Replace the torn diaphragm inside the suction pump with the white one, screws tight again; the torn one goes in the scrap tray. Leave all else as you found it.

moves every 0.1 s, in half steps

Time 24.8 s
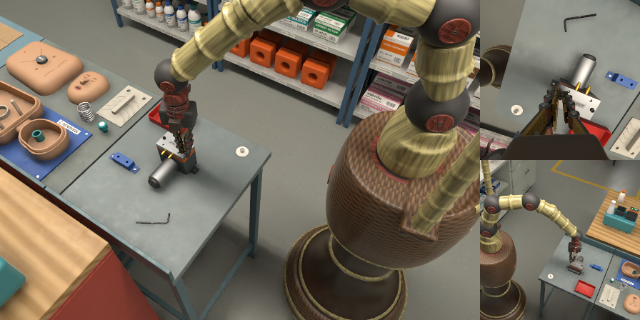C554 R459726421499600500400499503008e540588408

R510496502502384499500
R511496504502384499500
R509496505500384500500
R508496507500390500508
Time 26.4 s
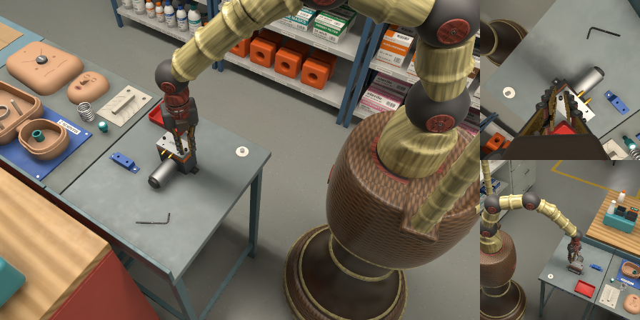C554 R460727421500600500403500475016e539588408

R497496503498616501500
R497496503500616500500
R495496504500618500500
R498498504498618501500
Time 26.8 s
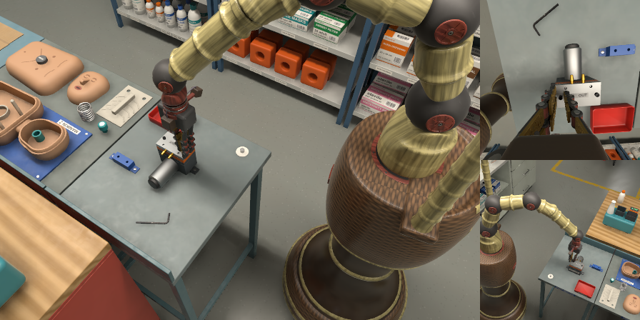C554 R459726421500600500419500558016e538588408

R501498507498616501500
R501496507499616498500
R502496506499616498500
R502496506500616500500
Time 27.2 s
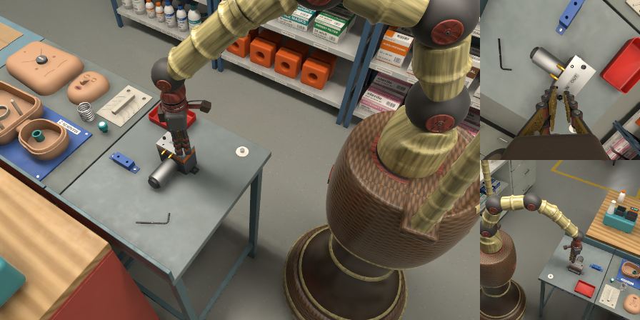C554 R458727422500600500503500600016e537588409

R505496506500618500500
R505496506498618501500
R508496507498616501500
R508496507500616500500
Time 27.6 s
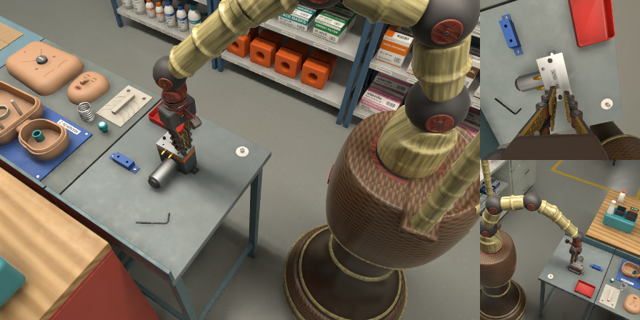C554 R459727424500600499579501562016e538588409

R508496504500616500500
R508496501500616500500
R510496500500616500500
R509496498500618500491
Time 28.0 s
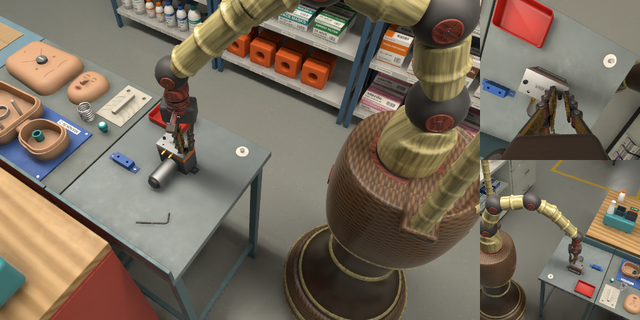C554 R460726424500600500598500480016e538587409

R509496498500618500500
R506496498498608501500
R506498498498568501500
R504498499500526500500
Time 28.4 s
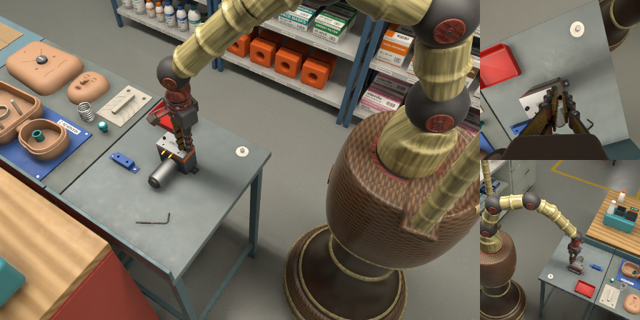C554 R461726424499600500560500420008e539586409

hold
hold
R504498502500498500497
hold
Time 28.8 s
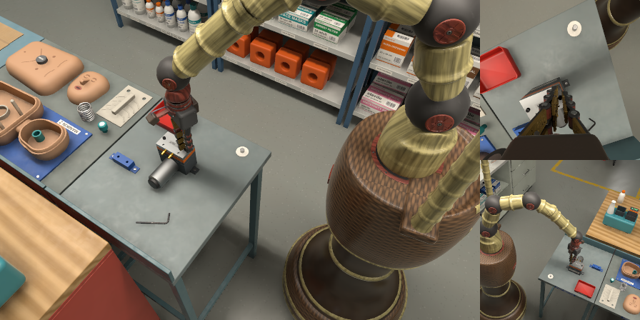C554 R461726424500600500558500419008e539586409

hold
R503498503500452500500
R500498503500404500500
R500498503500384500500
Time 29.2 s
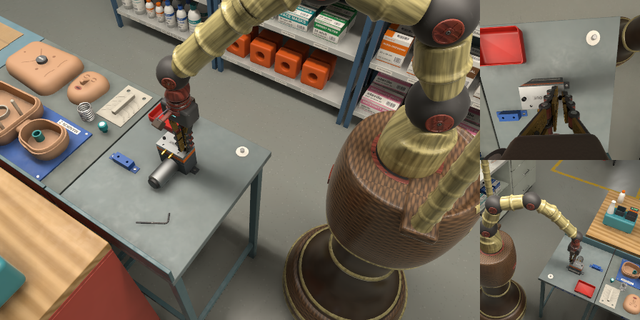C554 R460726424500600500588500453008e539586409

R498498501500382500500
R498498501500382500500
R497498500500384500500
R499498498501384502500
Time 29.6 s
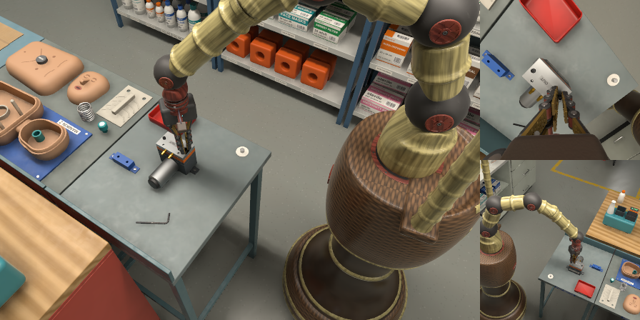C554 R459726424500600499596500527008e538587410

R499498496501382502500
R499498496502382499500
R501498494502384499500
R502498493500384500500
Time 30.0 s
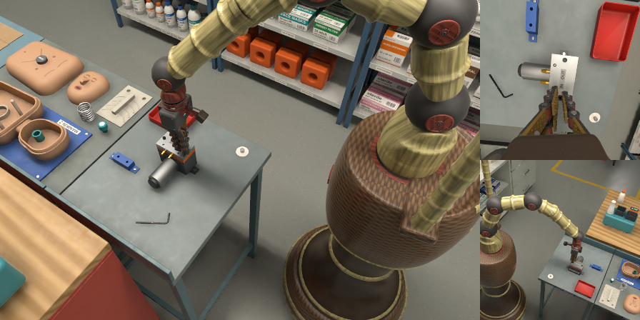C554 R458726423500600500531500595008e537587409

R503498495500382500500
R505498493500382500500
R507498492500384500500
R508498494500384500500
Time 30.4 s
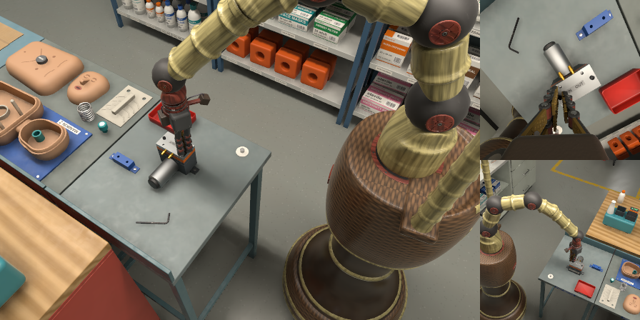C554 R458726422499600500447500585008e537586408

R509498495500384500500
R510498497500384500500
R510498497500384500500
R512498498502382499500
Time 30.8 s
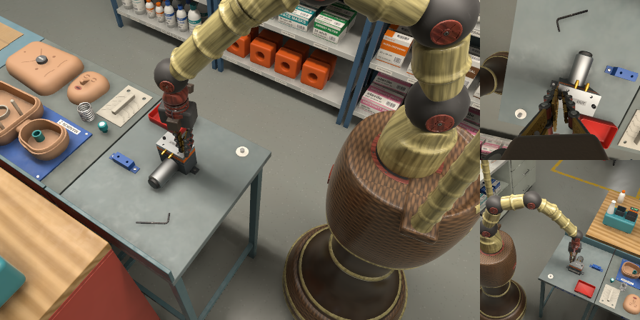C554 R459726421499600500403499525008e538586408

R510498500502382499500
R511498501502384499500
R510498502500384500500
R509498505499384498500
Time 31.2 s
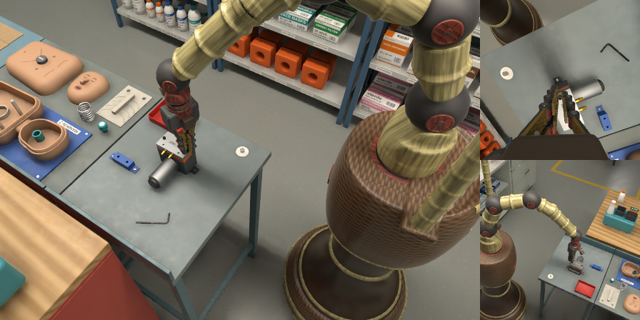C554 R461726422499600500426499433008e538585408

R509498505500392497508
R507498502502432499500
R506498501500474500500
hold
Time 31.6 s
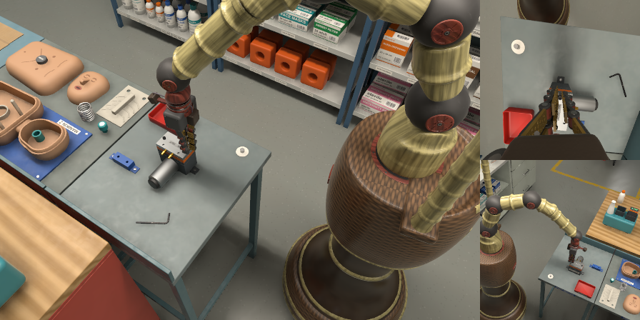C554 R461726422500600500459500409009e538585408

hold
hold
R500494503500510500500
R500494500500550500500
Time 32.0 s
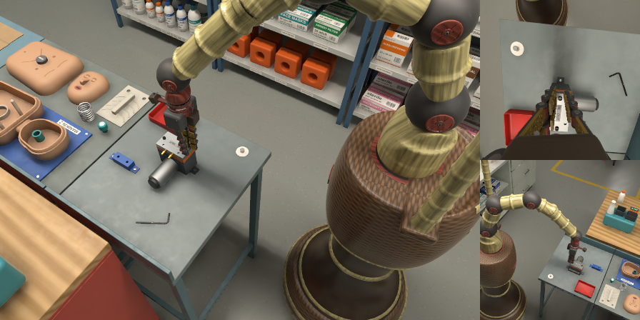C554 R461726422500600500453500412016e538585408

R500496497500592500500
R499496496500612500500
R496496498498616501500
R494496499498616501500
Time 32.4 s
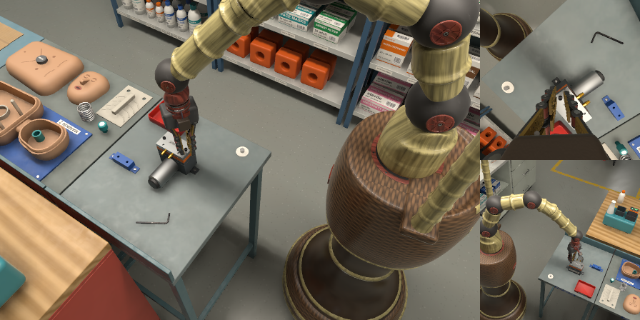C554 R460726421500600499403500475016e538585408

R498498501500616500500
R498496501500618500500
R497496503500618500500
R498496504500616500500
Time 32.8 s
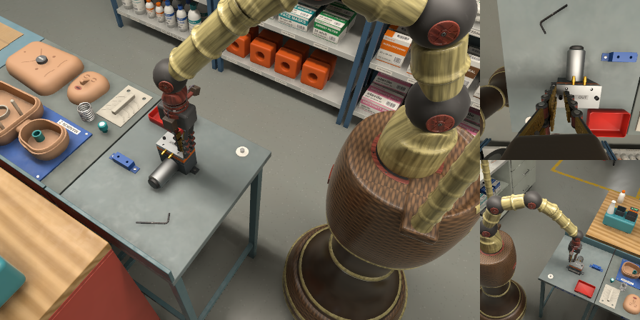C554 R459726421500600500419500558016e537585408

R498498504500616500500
R499496506498618501500
R501496507498618501500
R502496509500616500500
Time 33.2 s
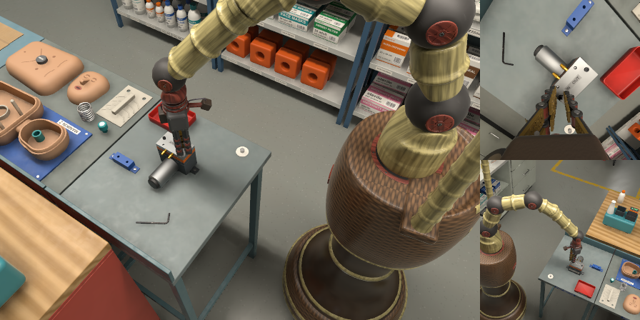C554 R458726422500600500493500600016e536586409

R503496507500616500500
R504496505498616501500
R505496506498616501500
R507496505499616498500
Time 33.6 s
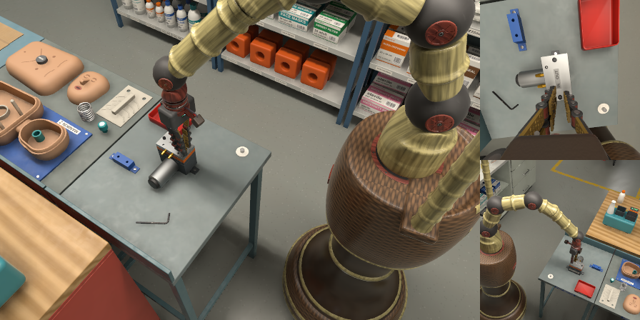C554 R459726424500600500571500570016e536585409

R508498504499618498500
R508498504500618500500
R510496502500616500500
R508496501498616501500
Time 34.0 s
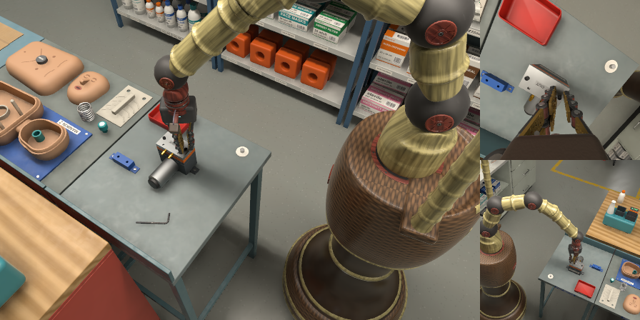C554 R460726424500600500600500490016e537585410

R507496499498616501491
R509496498500616500500
R507496497500610500500
R506498498500568500500
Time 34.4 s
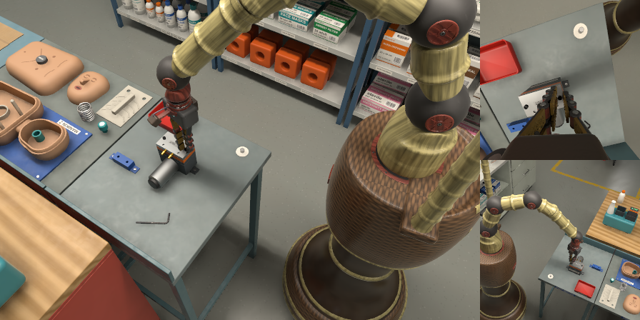C554 R461726424500600500567500426012e537584409

R504496499500524500500
hold
hold
R503496500500500500497
hold
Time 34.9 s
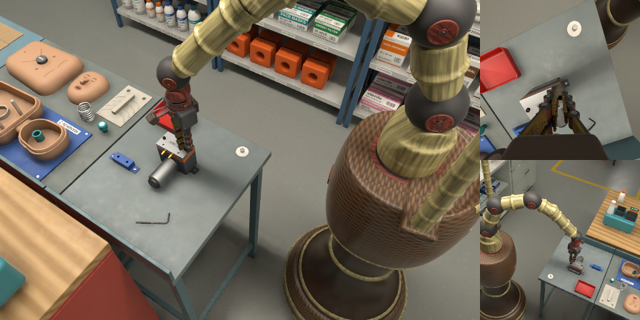C554 R461726424500600500558500418008e537584409

hold
R501496502500450500500
R500496503500402500500
R498496504500384500500
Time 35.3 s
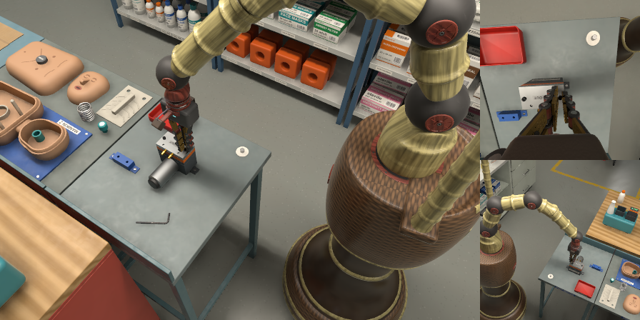C554 R460726424500600500588500453008e537584409

R498496501500384500500
R498496501500384500500
R497496500500382500500
R497496497500382500500
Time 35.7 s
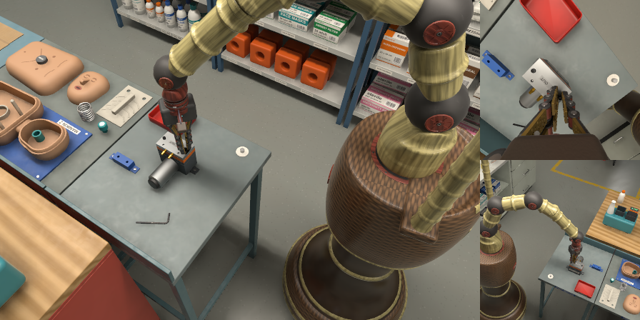C554 R459726424500600500593500537008e536585410

R499496496500382500500
R501496494500384500500
R501496494500384500500
R502496493500384500500
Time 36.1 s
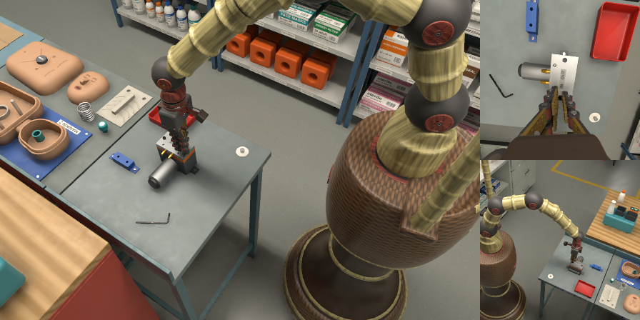C554 R458726423500600500531500595008e536585409

R505496493500382500500
R505496493500382500500
R508496494500384500500
R508496494500384500500
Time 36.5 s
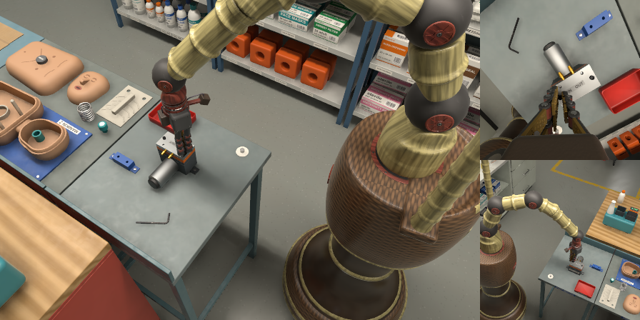C554 R458726422499600500447499585008e536585408

R509496495499384498500
R510496497499384498500
R510496497500384500500
R512496498500384500500
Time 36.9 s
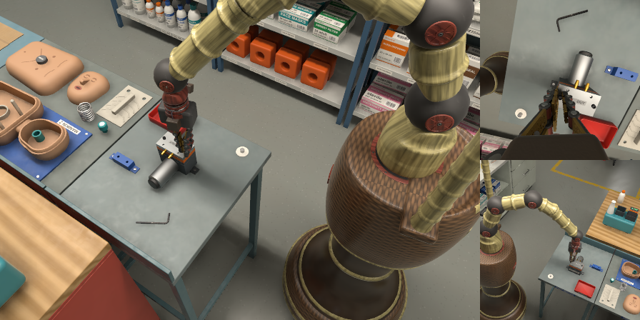C554 R459726421499600500401499514008e537584408

R511498501502382499500
R511498501502382499500
R510498502500384500500
R509496505500384500500
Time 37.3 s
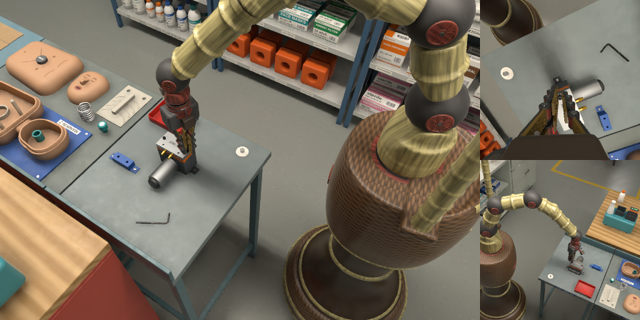C554 R460726421499600500419499442008e537584408

R509498505500392500508
R505498503502432499500
Re509526498
R506498501500496500500
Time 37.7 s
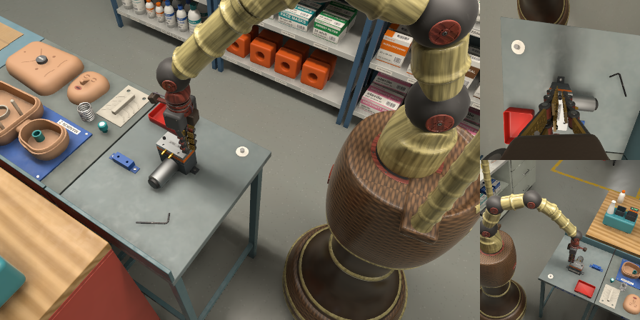C554 R461726422500600500459500409008e538584408

hold
hold
R500496503500508500500
R500496500500548500500
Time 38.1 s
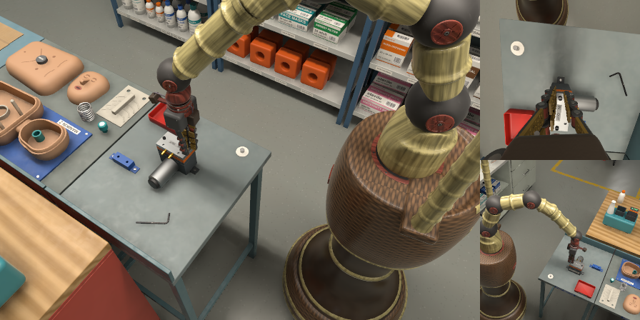C554 R461726422500600500453500412016e538585408

R499496496500592500500
R499496496498614501500
R497496497498618501500
R497496500499616498500
